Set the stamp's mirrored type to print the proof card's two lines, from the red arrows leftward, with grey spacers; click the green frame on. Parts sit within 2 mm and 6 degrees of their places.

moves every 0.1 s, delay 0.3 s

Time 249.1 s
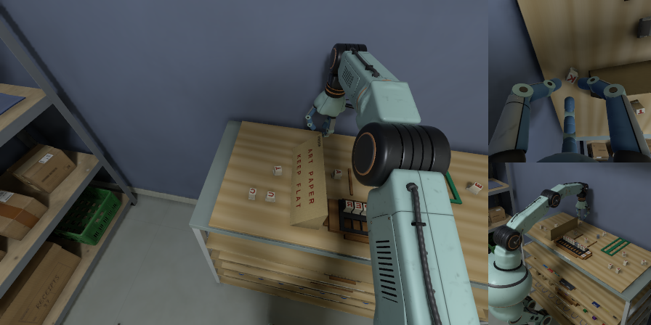C552 R567638398500600502424502435031t500477646i520511647m479512646e560568310

R500504500t500504500i495498500m504498500
R500500500t500504500i498499500m504498500
Rt500504501i500500499m500501500
Rt500502500i498499499m501500499
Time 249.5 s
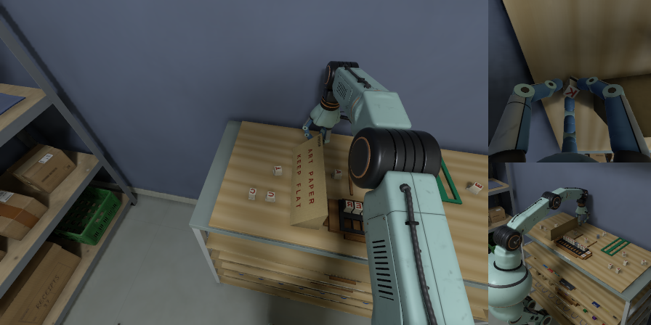C552 R566648398500600502426501433026t500480646i518510647m481510647e560571311

Rt500501499i494497498m505497498
Rt500504497i489494496m510495496
Rt500506496i487493494m512493494
hold
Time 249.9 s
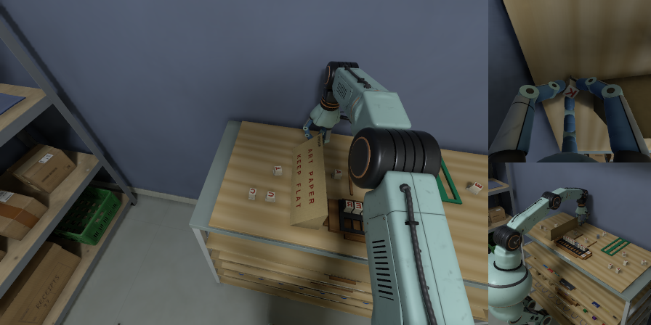C552 R566648398500600502426501433022t500484647i518510647m482510647e560571311

Rt500505498m512495495
Ri488496495
Rm512496495
hold
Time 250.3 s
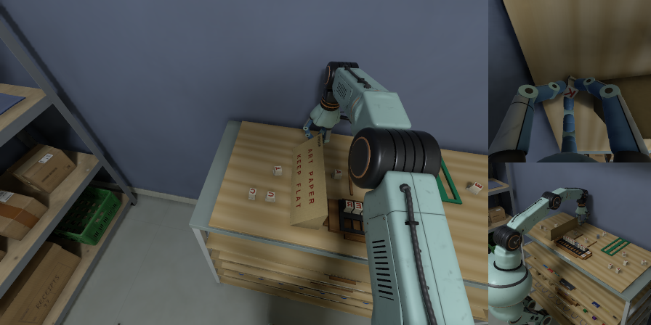C552 R566648398500600502426501433018t500485645i516507646m483508646e560571311

hold
R500484500
R501467499
R502451496
R505447490
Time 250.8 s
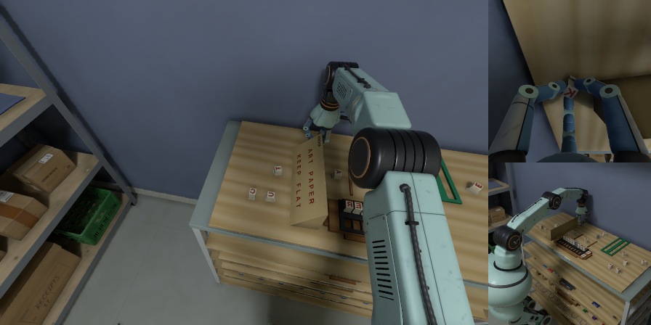C552 R566648398500600502426501433018t500485645i516508646m483508646e560571311

R514460476
R522482462500501500500
R528493451500504500500
R530498445500509500500
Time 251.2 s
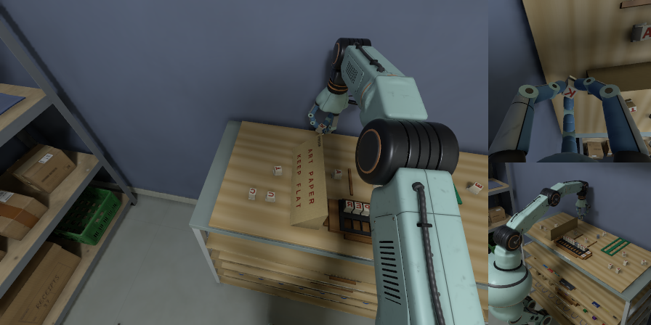C552 R567629396500600503426502433018t500485645i516508646m483508646e560563307

R528500448499525500500
R525501454499541500500
R521501462499549501500
R517501469499550501500
